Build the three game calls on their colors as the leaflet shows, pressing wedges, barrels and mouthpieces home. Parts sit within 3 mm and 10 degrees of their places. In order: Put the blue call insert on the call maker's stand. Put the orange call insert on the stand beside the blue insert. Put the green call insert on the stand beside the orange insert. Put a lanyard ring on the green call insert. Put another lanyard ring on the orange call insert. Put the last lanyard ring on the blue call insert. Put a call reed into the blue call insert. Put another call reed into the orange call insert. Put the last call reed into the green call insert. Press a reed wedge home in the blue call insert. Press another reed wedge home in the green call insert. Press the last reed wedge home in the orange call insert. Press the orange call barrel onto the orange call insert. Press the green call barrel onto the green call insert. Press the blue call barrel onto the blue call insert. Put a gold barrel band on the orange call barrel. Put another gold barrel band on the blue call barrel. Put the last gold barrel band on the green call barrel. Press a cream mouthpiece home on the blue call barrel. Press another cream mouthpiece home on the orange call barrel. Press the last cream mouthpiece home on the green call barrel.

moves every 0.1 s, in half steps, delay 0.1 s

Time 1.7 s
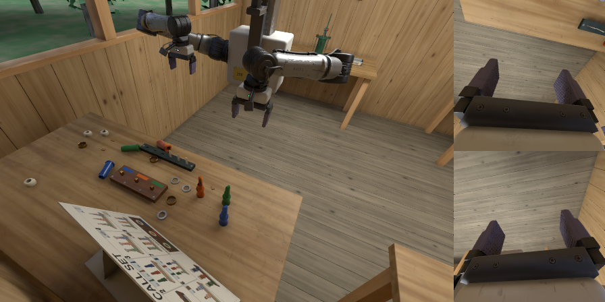C542 R458600494500600500409501541094e406567556 L528598397500600500409500541094e600564433

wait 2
L496502497498502502500
L489504494491508503500
L484504489487512504500
L476504486483518505500
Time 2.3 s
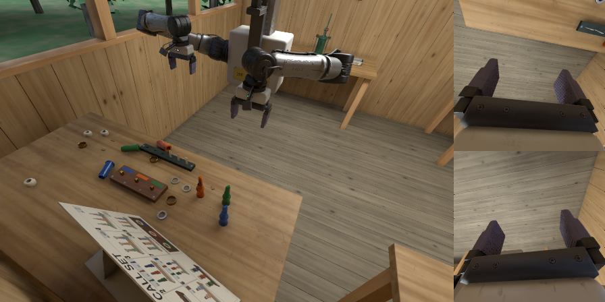C542 R458600494500600500409500541094e406567556 L526598396498600495411501546094e600565433

L469506482477522506500
L461506479471528505500
L455502476466534506500
L445498476460542507500
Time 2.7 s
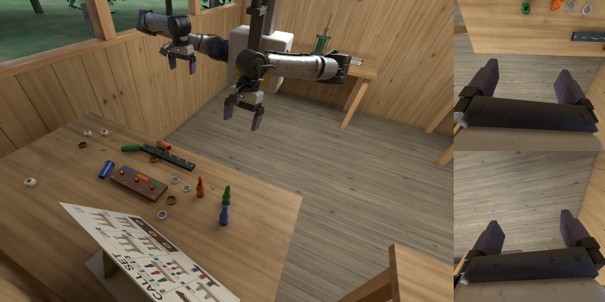C542 R458600494500600500409500541094e406567556 L519599392492597479420507560094e598565433

L437494479454548506500
L428488484450554506500
L419480490445560503500e483496503
L411472501439566502500
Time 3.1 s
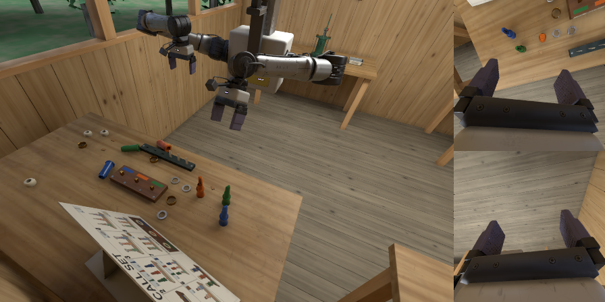C542 R458600494500600500409500541094e406567556 L502597387472582450451533581094e594566433

L402466518433574501500
L397462533429578498500
L401456546425578497500
L426452540425574497500e500498500
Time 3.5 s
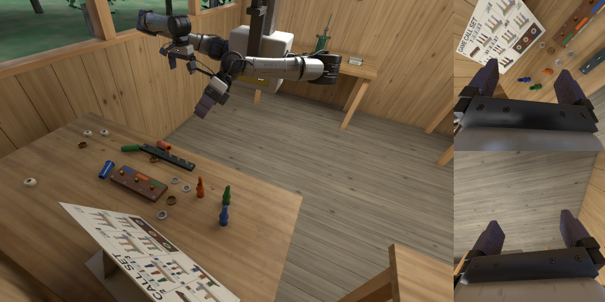C542 R458599494500600500409500541094e406567556 L484590392445557439491569572094e591566433

L464452520426568495500e524490500
L493452507422562491500e540486501
L506456511420560490500e544488502
L510466522419560488500e546492502
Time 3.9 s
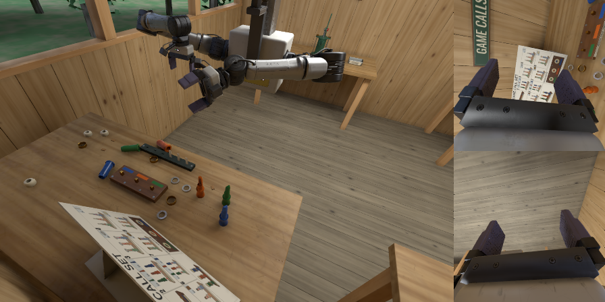C542 R458600494500600500409501541094e406567556 L476580397418528450520596520094e594564433

L517478533417560486500
L511480542409562486500
L499480551397564486500
L495488554387564485500
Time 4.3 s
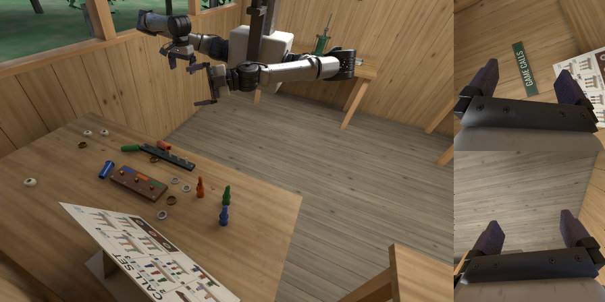C542 R458600494500600500409501541094e406567556 L479575405403513479522582447094e602562434

L501506553385564484500
L512526549387564483500
L522542540392564481500
L531554530396564478500
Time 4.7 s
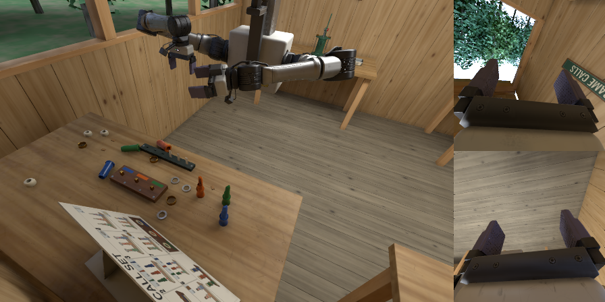C542 R458600494500600500409500541094e406567556 L481579417405525517483501401094e602562434

L540562517403564475500
L550566505409564472500
L558566492418564470500
L564564481426562467500
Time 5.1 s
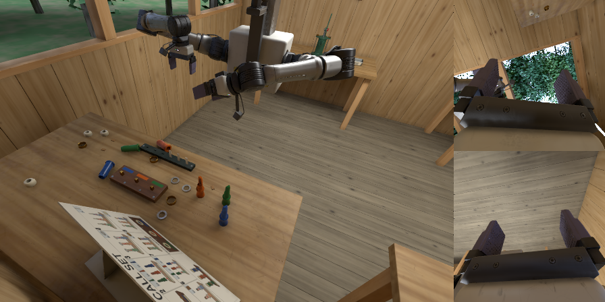C542 R458600494500600500409500541094e406567556 L489591418422555529442454433094e602561434

L566558471435558466500e496498501
L569550465443554466500e496500499
L570540461449550465500e496496501
L568532459457546464500e496498501
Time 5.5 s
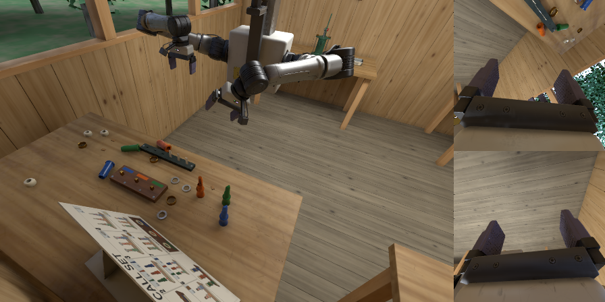C542 R458599494500600500409500541094e406567556 L504603412451584523413453488094e601561434

L564524460466540464500e496500501
L559516461471536467500e496498501
L555510465475530469500e498496502
L548504470480524472500e498498502
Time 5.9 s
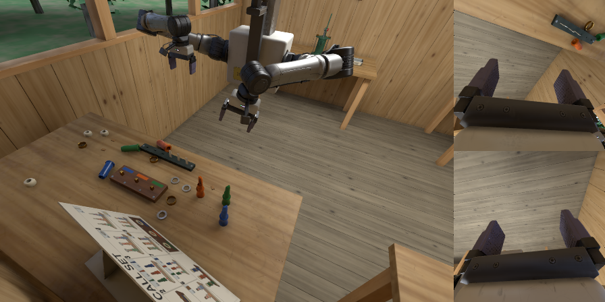C542 R457599494500600500409500541094e406567556 L518607403480597510406478525094e601561434

L541502475486520477500e498498500
L532500479489516480500e498498502
L525500484493512485500e500498502
L516500491495508491500e498500500
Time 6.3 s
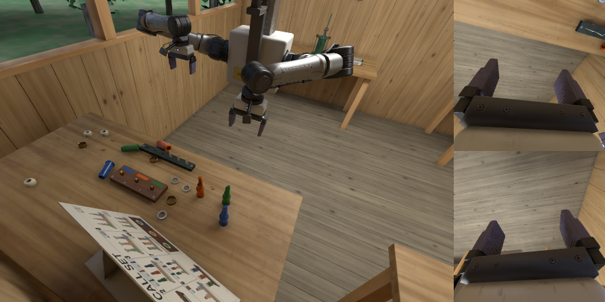C542 R458600494500600500409501541094e406567556 L526608398497600502408497539094e600560435

L507498495497504495500
hold
hold
hold
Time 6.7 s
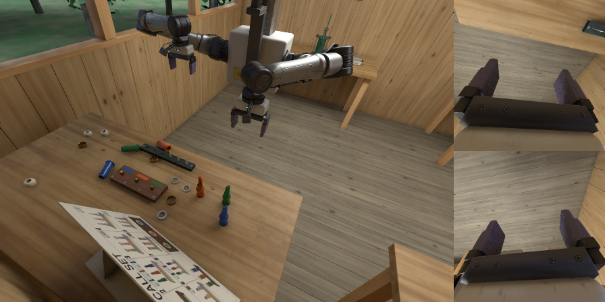C542 R458600494500600500409500541094e406567556 L528608397500600500409500542094e600560435

B502500499
B510500495
B523499489
B536499482
B546500477
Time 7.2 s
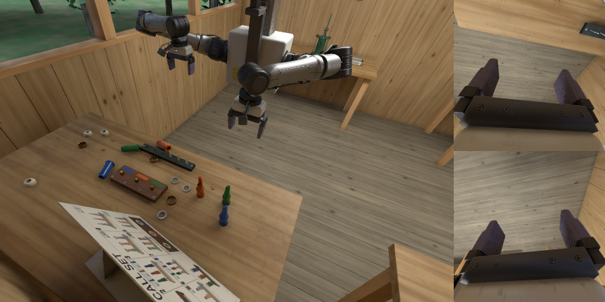C542 R454600491500600500410500543094e402567553 L522608392500600500410500544094e593560425

L500498498 B555501473
B561501470
B564502468
B564505468
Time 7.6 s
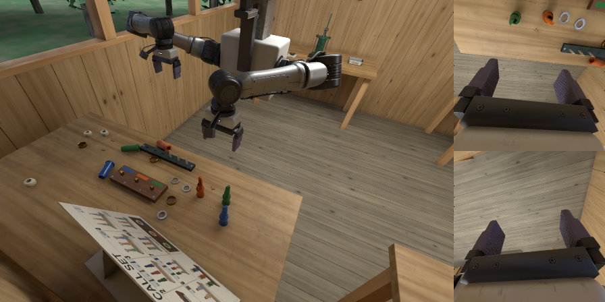C542 R438600477500600500414501551094e392567543 L498608373500600500414500551094e571560399

B561506469
B556506471
B548507475
B539507480
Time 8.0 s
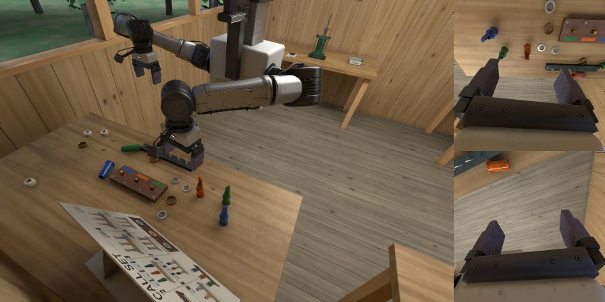C542 R424599464500600500418501557094e385567535 L475607356500600500418500558094e553560380

B528505486
B515502492
hold
hold
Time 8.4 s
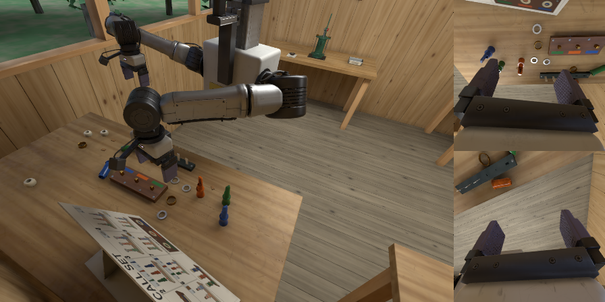C542 R416599457500600499421501561094e381567530 L462607346500600500421500562094e542560367

hold
hold
hold
hold
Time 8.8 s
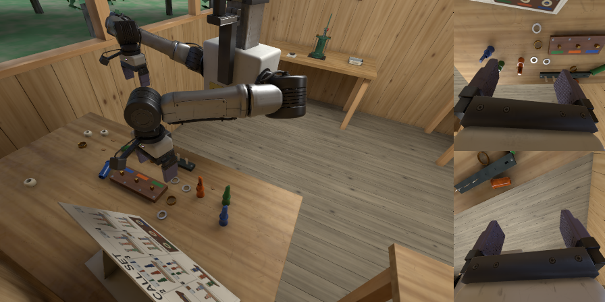C542 R417599458500600500421500561094e381567530 L463608347500600500421500562094e542560367

L520512499500494500460
L543528499500488500460
L569544498500482500460
L586556496500476500460
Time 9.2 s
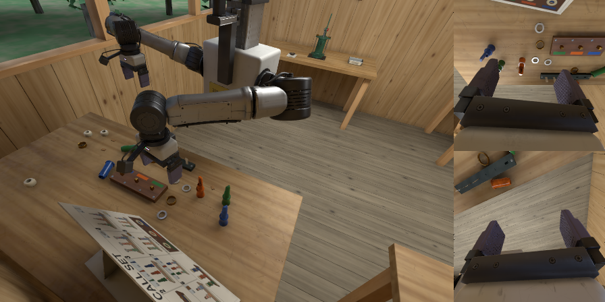C542 R417599457500600500421500561094e381567530 L467610347500600500419500558090e547560366

L596562494500474500460
L600564495500472500465e593520492
L600564497502472500500e592520497
L600564497502472500500
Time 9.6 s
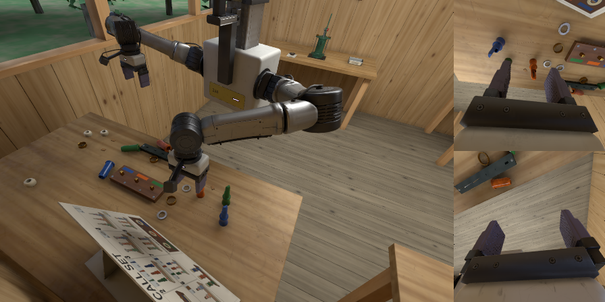C542 R417599457500600500421501561094e381567530 L487623346500600499409500542054e566565363

L594562496500474500500
L584562496500476498500
L555556497500484498500e551544501
L527546498500490500500e525542496
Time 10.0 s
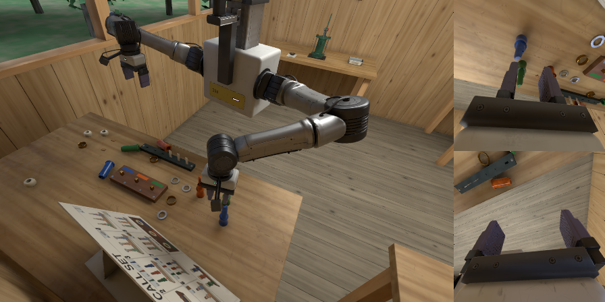C542 R417600458500600500421501561094e381567530 L509639345500600500402500521037e587574363

L506526499e507520497
L500508500
hold
L500500500
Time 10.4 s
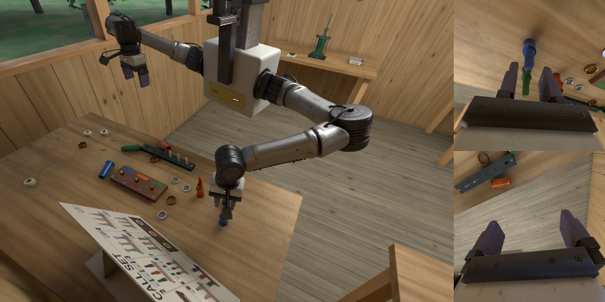C542 R417599457500600500421501561094e381567530 L510643345500600500402500518037e588577363

L500504500
L500522500500506500500
L500544500500510500500
L500560500
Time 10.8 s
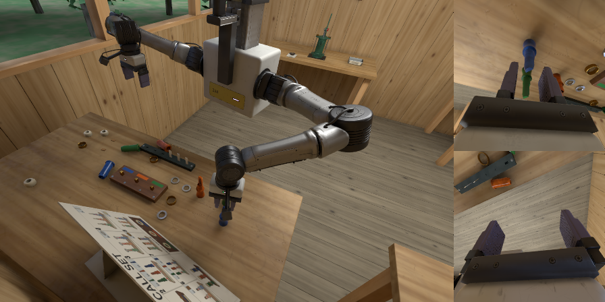C542 R417600457500600500421500561094e381567530 L511645345500600500402500520037e588578362

L500564500500502500500
L500552500
L500534500500500500477
L500516500
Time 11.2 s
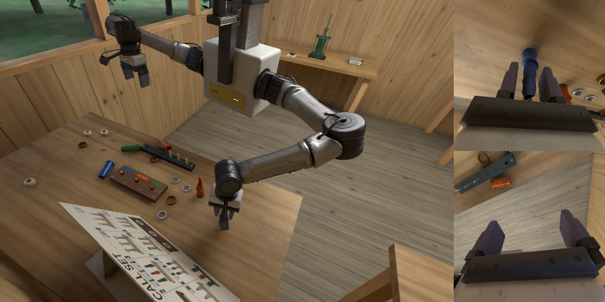C542 R417600458500600500421500561094e381567530 L511658345500600500403500523037e585583361

L500506500
hold
hold
hold
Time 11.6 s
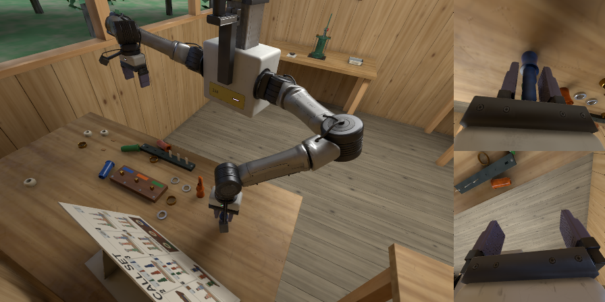C542 R417600457500600500421500561094e381567530 L510660345500600500403500523031e585584361

hold
hold
L500494500
L500472500500504500492
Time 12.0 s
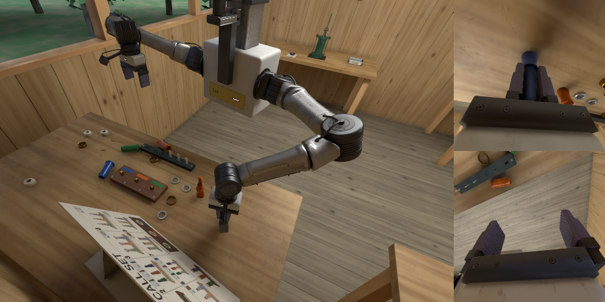C542 R417600458500600500421500561094e381567530 L510660345500600500403500523020e585584361

L493450503500510500500e501474504
L461446516500518500500e470466499
L421456533500528500500
L395474545500532500500
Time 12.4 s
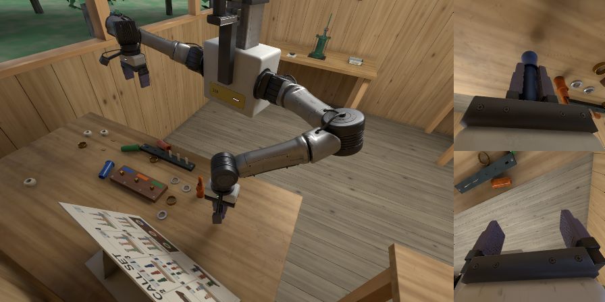C542 R417600457500600500421501561094e381567530 L505650347500600500405500533020e583579361

L384488549500532500500
L381492553500530500500e385490497
L379492552500530500500e384490504
L381492553500532500500e387498511
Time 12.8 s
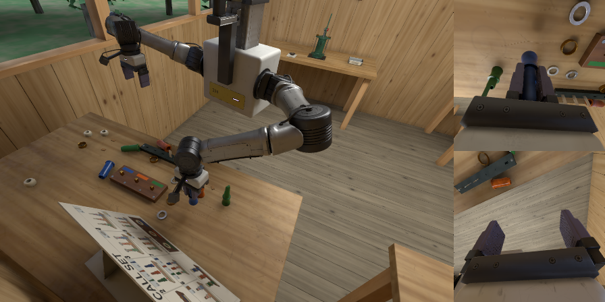C542 R417599457500600500421500561094e381567530 L480647358501600500416501554020e561576359

L381492553500532502500e385502519
L382492551500530502500e388504525
L382492551500530500500e387510533
L382492551500532500500e387512542
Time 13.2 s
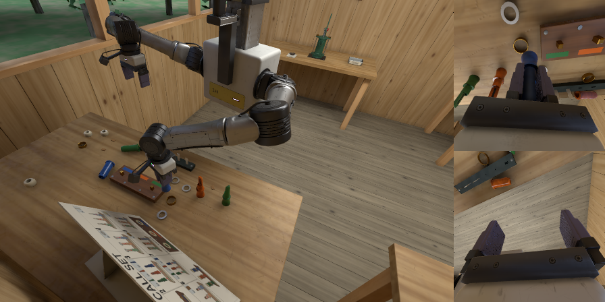C542 R417599457500600500421500561094e381567530 L451645371501600500433500574020e530577365

L381494553500532500500
L382492551500530502500
L384494551500530502500
L386492549500530502500
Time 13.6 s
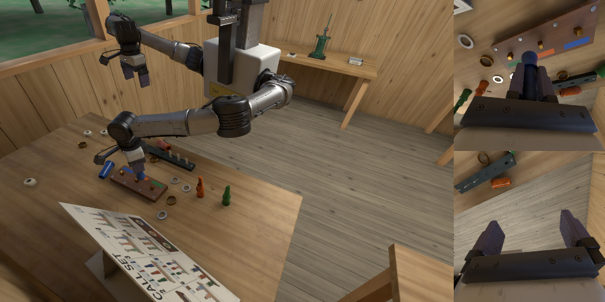C542 R417599457500600500421500561094e381567530 L429644380501600500449500586020e511580374

L395498547500528500500
L426516532500520500500
L461530516498512502500
L487524502498506502500
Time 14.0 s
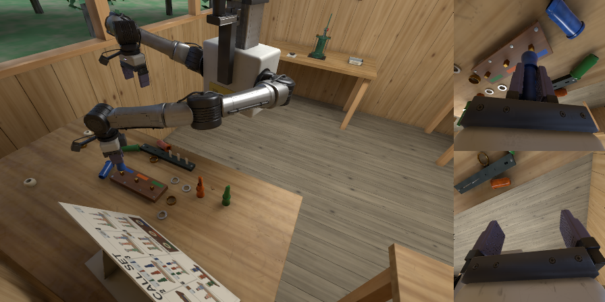C542 R417599458500600500421500561094e381567530 L410646389501600501465499594020e491587390

L496508497
hold
hold
L500502500
L498506500
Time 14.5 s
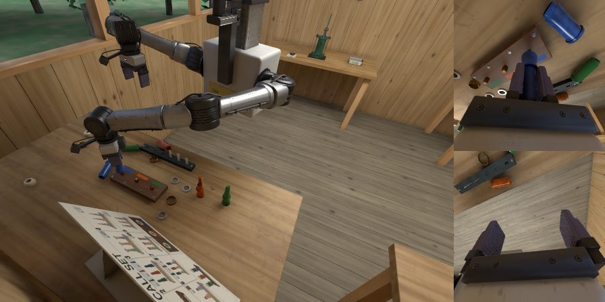C542 R417599457500600500421500561094e381567530 L409648389500600500467500594020e490590392

L498512500
L500518500
L500526500
L500532500500500502512
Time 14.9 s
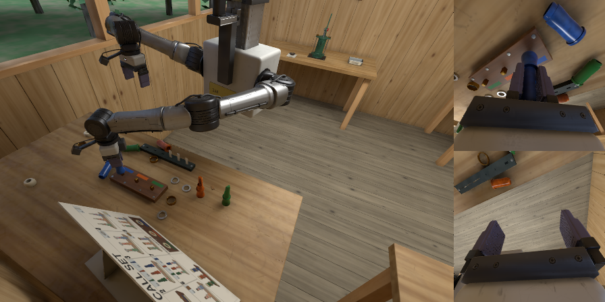C542 R417600457500600500421500561094e381567530 L409651389500600500467500594020e489592393

L500522500
L500508500
hold
hold
